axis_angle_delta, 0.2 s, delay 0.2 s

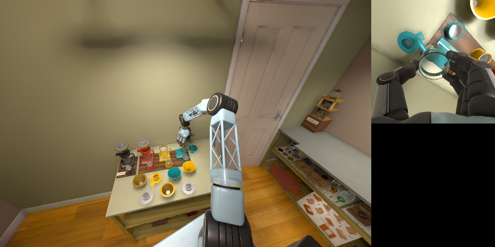R 795 -236 165, 0 0 -100, -35 94 0, 69, tips 0 -44 176, 30 39 178, 0 48 179, -30 37 177. Base. Camera 18 162 1000, 73 -38 -58, -46 -89 0

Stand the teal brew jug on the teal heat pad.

position: 1.0 3.2 -0.6; rotation: 0.00 0.00 1.00 16.8; gripper: 5.4; thumb: 0.0 1.7 -0.3; index: 0.0 -0.6 -0.1; middle: 0.0 -1.8 -0.3; ring: 0.0 -0.3 -0.1
base: 0.0 0.0 0.0
